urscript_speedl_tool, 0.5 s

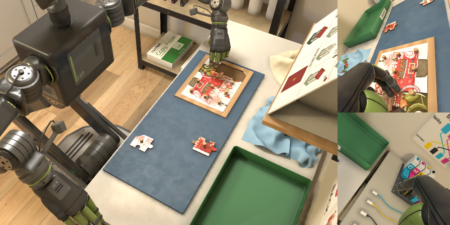R -206 782 346, 0 100 0, 86 0 -51, 96, tips 15 -12 123, 21 106 124, 4 106 125, -13 107 122, -28 104 102. L 177 946 1042, -5 100 -5, -4 5 100, 26, tips 15 -26 124, 24 -68 126, 6 -67 125, -10 -41 66, -22 -39 59. Base. Camera 1010, 0 77 64, 100 0 0

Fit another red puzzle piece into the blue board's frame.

speedl(in_tool([-0.001, 0.002, 0.001, 0.00, 0.00, 0.00]), a=5) # right
rq_move(0) # right
set_thumb([0.000, 0.000, 0.000]) # right
set_index([0.000, 0.000, 0.000]) # right
set_middle([0.000, 0.000, 0.000]) # right
set_ring([0.000, 0.000, 0.000]) # right
set_little([0.000, 0.000, 0.000]) # right
speedl(in_tool([0.034, -0.228, 0.009, -0.05, -0.01, 0.53]), a=5) # left
rq_move(186) # left
set_thumb([0.000, 0.000, 0.000]) # left
set_index([0.000, 0.000, 0.000]) # left
set_middle([0.000, 0.000, 0.000]) # left
set_ring([0.000, 0.000, 0.000]) # left
set_little([0.000, 0.000, 0.000]) # left
set_base([0.000, 0.000, 0.000])
